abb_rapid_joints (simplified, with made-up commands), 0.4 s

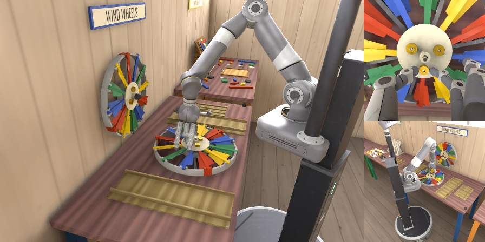R joints 3 39 45 119 -54 46 -62, 439 271 881, -1 2 -100, -49 87 3, 26, tips 0 -26 174, 30 100 174, 0 23 177, -30 99 175. Torso joints 770. Base. Camera -291 1060 1520, 62 -63 -46, -70 -71 2
MoveAbsJ [3.2,39.0,45.1,118.7,-53.7,45.8,-62.0], v10, fine, tool0;
g_MoveTo 26.0;
Set_thumb [0.0,-26.1,174.2];
Set_index [30.3,99.9,174.2];
Set_middle [0.0,23.2,177.3];
Set_ring [-30.3,98.6,174.7];
Set_torso [770.0];
Set_base [0.0,0.0,0.0];

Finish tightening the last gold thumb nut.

MoveAbsJ [3.3,39.0,45.2,118.7,-53.6,45.8,-62.1], v10, fine, tool0;
g_MoveTo 21.9;
Set_thumb [0.0,-26.1,176.2];
Set_index [30.3,124.9,157.2];
Set_middle [0.0,19.1,178.5];
Set_ring [-30.3,124.6,156.7];
Set_base [0.1,0.0,0.0];
